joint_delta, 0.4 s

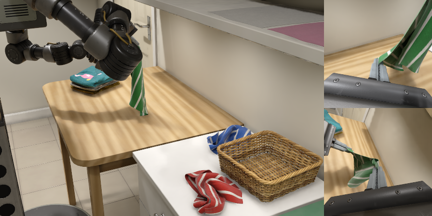R joints 39 35 -57 136 -53 -66 -136, 471 -85 325, 69 44 -57, 70 -23 68, 2. L joints -5 14 -46 113 29 -38 -18, 469 69 182, 85 -29 -44, -44 -85 -28, 2. Torso joints 940. Camera -36 -1467 691, 37 83 -40, 91 -42 -2

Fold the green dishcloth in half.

R450530543502537509417503 L552558488569431396434499
